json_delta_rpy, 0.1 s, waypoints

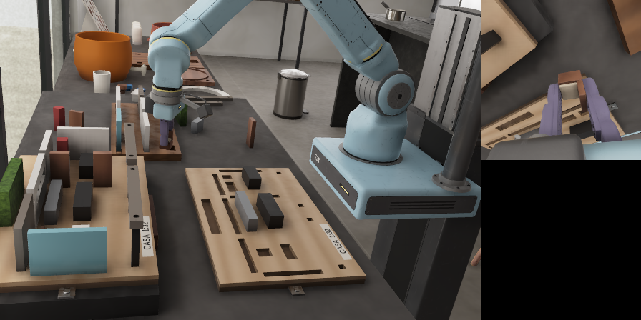R 609 76 94, 0 0 -100, -38 -93 0, 23. Base. Camera 717 1112 508, -24 -89 -40, -97 22 11

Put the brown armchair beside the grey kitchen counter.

{"arm": {"position": {"x": -33.3, "y": 79.3, "z": 10.0}, "rotation": {"roll": 0.0, "pitch": 0.3, "yaw": 25.4}, "grip": 0.23}}
